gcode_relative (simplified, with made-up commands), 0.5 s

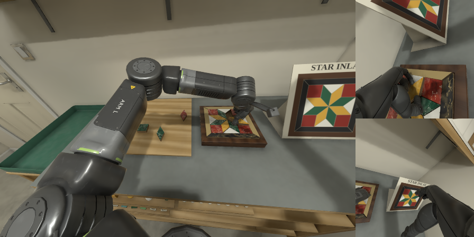R 600 -117 1228, 0 0 -100, 100 0 0, 96, tips 15 -12 123, 21 106 124, 4 106 125, -13 107 122, -28 104 102. L 614 85 887, -3 16 -99, -96 26 7, 18, tips 17 -23 107, 18 -68 108, 7 -45 62, -10 -42 56, -22 -42 51. Base. Head 36 35. Camera 136 52 1290, 58 48 -66, 58 -81 -8

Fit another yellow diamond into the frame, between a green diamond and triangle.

T1 G91 G1 X0.0 Y-0.1 Z0.0
T2 G91 G1 X0.0 Y1.4 Z-5.2 A-4.3 B-0.7 C0.0 S3.4
